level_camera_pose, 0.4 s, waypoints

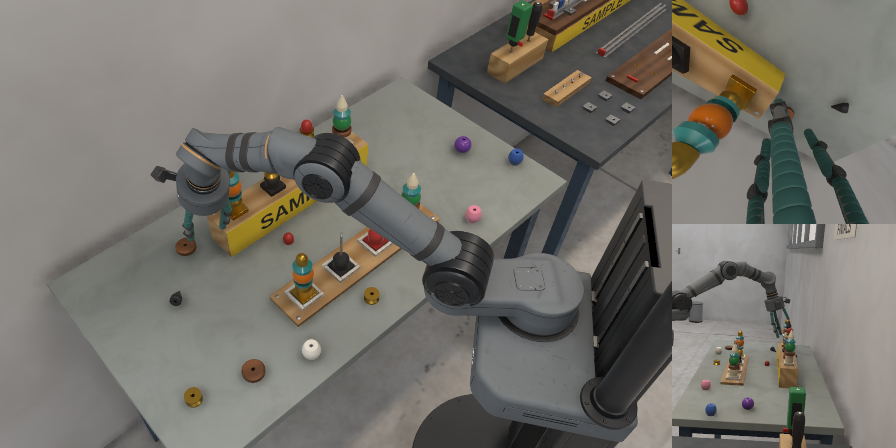R -289 1039 893, -19 94 28, 44 33 -83, 68. Base. Camera 2027, 0 76 65, 100 0 0
R428760473481594528544533417068 B500500500

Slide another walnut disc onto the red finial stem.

R412768481474592529557539427068
